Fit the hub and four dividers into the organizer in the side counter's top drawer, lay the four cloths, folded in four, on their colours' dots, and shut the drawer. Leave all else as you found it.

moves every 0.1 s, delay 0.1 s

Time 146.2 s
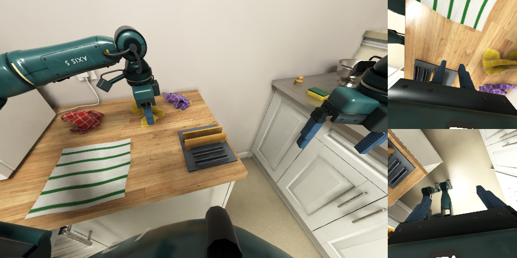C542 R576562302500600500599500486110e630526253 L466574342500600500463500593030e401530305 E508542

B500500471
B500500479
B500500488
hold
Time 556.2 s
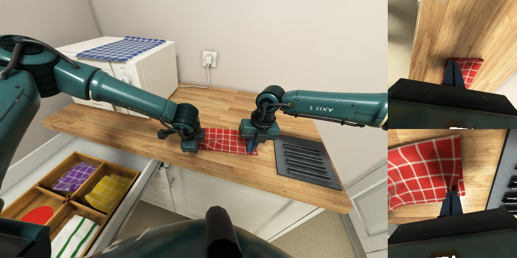C542 R554607337500600500599500489002e607534287 L502606345512590541510458590002e428524316 E508542

L500500500
hold
R500502501
R500504502 L499501499
hold
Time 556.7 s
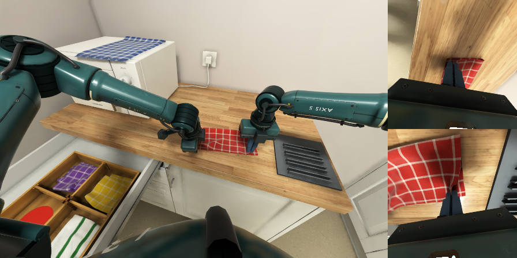C542 R554607337500600500599500489002e606534287 L502606344512590541510458590002e428524316 E508542

R500501501
hold
hold
R503500500500500500511 L500500498500500500510
R505500500500500500519 L500499496500500500514
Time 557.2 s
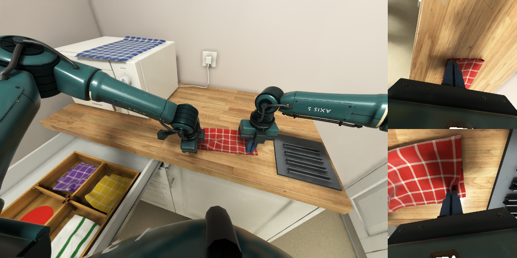C542 R554608338500600500599500489003e606535287 L502606344512591541510458590002e428524316 E508542

R506500499 L500498496
R505500499500500500512
R504500500
R504500500 L500500499
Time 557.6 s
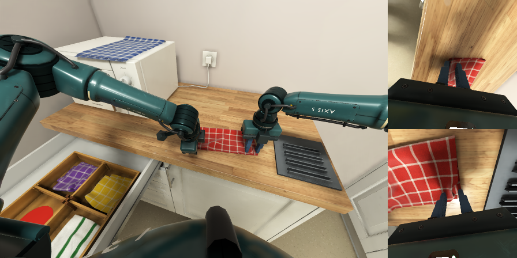C542 R556608338500600500599500489028e607535286 L502605343512590541510458590016e428524316 E508542

R507500499 L499500495
R509500499 L499500492
R510500499 L499499490
R511500499e505496495 L499499489
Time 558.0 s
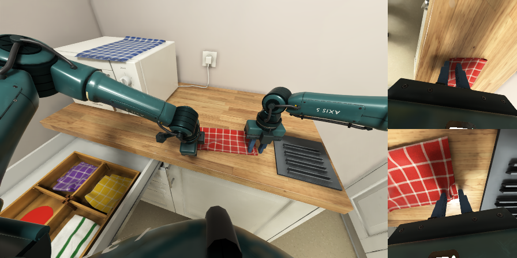C542 R560608337500600500599500489028e610535284 L502605340512591541510458590016e427523316 E508542

R512500499 L499499489
R511499499 L499499489e500495499
R508494498 L499494492499500500500
R505487499 L499488494496500500500
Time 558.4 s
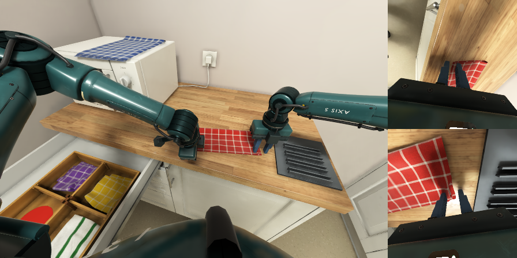C542 R564607337500600500599500489028e611534282 L501605336511590541510458590016e427522316 E508542

R502476500 L499477496493500501500
R501469500 L499471497491500501500
R501478499 L500479498494500501500
L500491499
